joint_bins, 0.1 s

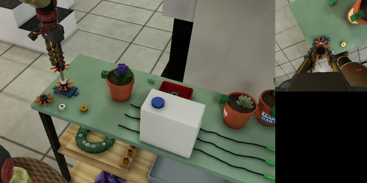R joints -28 18 28 82 0 51 40, 573 285 179, -1 0 -100, -22 -98 0, 32. Torso joints 268. Base. Camera -65 -453 914, 62 34 -70, 49 -87 1

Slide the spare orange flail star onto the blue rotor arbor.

128 131 130 128 128 124 128 53 128 128 128 128
